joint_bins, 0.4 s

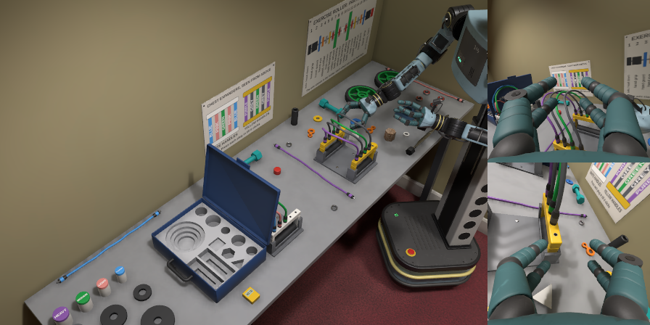R joints -7 36 -37 107 -23 -30 121, 482 -150 122, 84 23 -49, 44 -82 36, 60, tips 19 -38 131, 19 38 131, -19 38 131, -19 -38 131. L joints -39 23 -33 131 49 24 25, 360 61 328, 92 -34 19, -31 -94 -16, 34, tips 19 25 132, 19 -25 131, -19 -25 131, -19 25 131. Torso joints 818. Base. Camera 1042 1511 1447, -4 -73 -68, -100 6 0

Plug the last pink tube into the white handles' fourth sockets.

128 128 128 128 128 128 128 136 128 128 128 128 128 128 128 128 128 128 128 128 128 128 128 128 128 128 128 77 128 128 128 128 128 128 128 128 128 128 128 128 128 128 131 122
